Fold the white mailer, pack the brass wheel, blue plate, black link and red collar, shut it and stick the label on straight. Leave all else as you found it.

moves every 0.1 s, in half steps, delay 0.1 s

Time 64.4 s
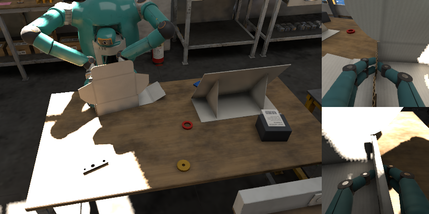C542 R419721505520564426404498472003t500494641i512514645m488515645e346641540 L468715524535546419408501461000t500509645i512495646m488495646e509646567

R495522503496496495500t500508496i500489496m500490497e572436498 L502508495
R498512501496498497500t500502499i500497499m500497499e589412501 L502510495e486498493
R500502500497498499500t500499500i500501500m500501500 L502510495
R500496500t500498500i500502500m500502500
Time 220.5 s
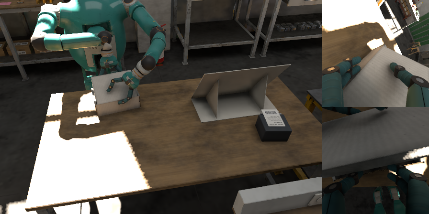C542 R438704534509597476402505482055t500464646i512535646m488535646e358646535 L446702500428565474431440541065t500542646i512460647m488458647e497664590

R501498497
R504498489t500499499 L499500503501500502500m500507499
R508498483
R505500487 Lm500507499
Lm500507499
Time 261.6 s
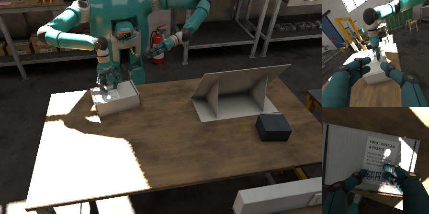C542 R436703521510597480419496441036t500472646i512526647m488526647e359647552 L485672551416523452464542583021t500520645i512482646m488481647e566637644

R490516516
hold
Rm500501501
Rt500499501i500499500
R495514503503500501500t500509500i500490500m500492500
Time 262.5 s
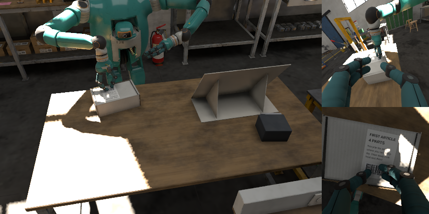C542 R434703523510598481419497441016t500484646i512514647m488520647e356647553 L485672551416523452464542583021t500520645i512482646m488481647e566637644

Rt500507498i500495498m500495499
R501512506t500512495i500491497m500493497
R501512506t500514494i500488496m500491496
R506510493
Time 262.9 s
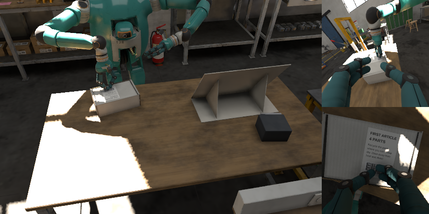C542 R434704524510598482420497441000t500493643i512507645m488514644e356647553 L485672551416523452464542583021t500520645i512482646m488481647e566637644

R512508474t500503499i500497499m500495499
R520504458t500502500m500498501
R524502447t500503500i500497499m500500502
R523502445t500492504i500506503m500504505
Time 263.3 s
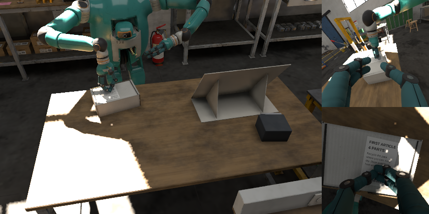C542 R437704518510598483420498440000t500497642i512505644m488507642e359648552 L485672551416523452464542583021t500520645i512482646m488481647e566637644

R523504445i500506502m500504504
R520504449m500506505
R518506454t500495502m500507505
R513508465t500495501m500508504
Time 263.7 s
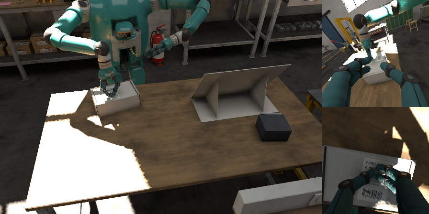C542 R442703507511598483420498440001t500491645i512510646m488507645e367648550 L485672551416523452464542583021t500520645i512482646m488481647e566637644

Rt500496501m500508504
Rm500509504
Rt500498501m500510504
Rt500497501i500501500m500512504 Lt500501500i500498500m500499500
R498496496t500488501i500510500m500523504 Lt500509500i500490500m500491500
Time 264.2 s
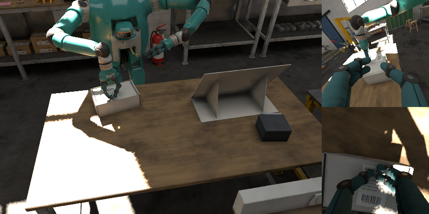C542 R443703504511598483420498441004t500488645i512511646m488507645e371648550 L485672551416523452464542583021t500520645i512482646m488481647e566637644

R498474496t500477500i500518500m500534503 Lt500517500i500482500m500482500
R485452505500502500500t500474499i500524500m500541499 Lt500524500i500476500m500476500
R465438521499504498500t500475499i500527500m500527497 Lt500527500i500473500m500473500
R441442534497506499500t500476499i500528500m500519497 Lt500525500i500472500m500472500
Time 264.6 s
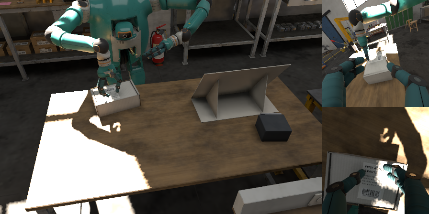C542 R441696505510598482419498441054t500465646i512529647m488542648e370646550 L485672551416523452464542583059t500539646i512463647m488463647e566637644

R425454544497506499500t500477500i500529500m500517499 Lt500527500i500476500m500476500
R416462548499508498500t500474500i500527500m500519500 Lt500521500i500477499m500477499
R415460549499508498500t500479500i500523499m500518500 Li500485500m500484499
R415460549499508498500t500486500m500513500 Lt500506500i500490499
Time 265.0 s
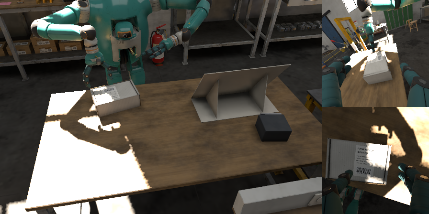C542 R425686514511597479416498446112t500435646i512563647m488565647e353639555 L485672551416523452464542583120t500570646i512432647m488432647e566637644

R415460550500508500500 L500502500t500506499
R416462548500508500500i500502500 Lt500503499i500499500
R418462547499506498500
R430468539499506498500
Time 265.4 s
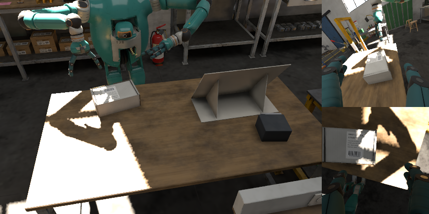C542 R407677525510597477413498451126t500425646i512574646m488574647e334632566 L485672551416523452464542583126t500575645i512426646m488426647e566637644

R446476532500504500500
R469486519501502502500
hold
hold
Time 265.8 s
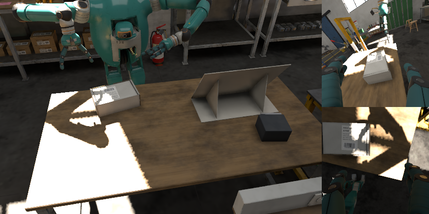C542 R397672531510597476412498453126t500425646i512574646m488574647e324627577 L485672551416523452464542583126t500575645i512426647m488426647e566637644

hold
R500500500
hold
hold
L501500502
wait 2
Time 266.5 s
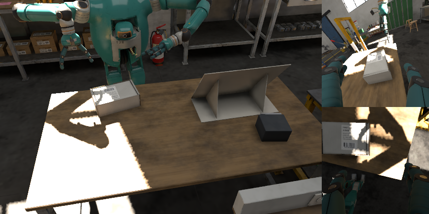C542 R397672531510597476412498453126t500425646i512574646m488574647e324627577 L485672551416523452464542583126t500575645i512426647m488426647e566637644

hold
hold
hold
hold
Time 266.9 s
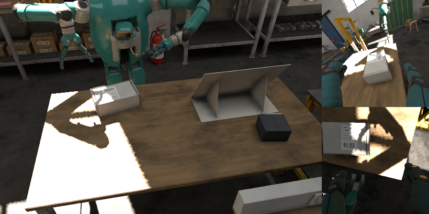C542 R397672531510597476412498453126t500425646i512574646m488574647e324627577 L485672551416523452464542583126t500575645i512426647m488426647e566637644

hold
hold
hold
hold
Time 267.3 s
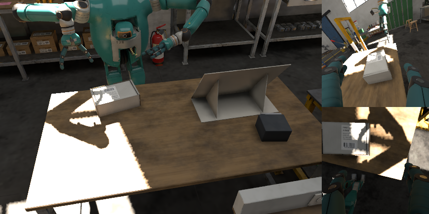C542 R397672531510597476412498453126t500425646i512574646m488574647e324627577 L485672551416523452464542583126t500575645i512426647m488426647e566637644

done
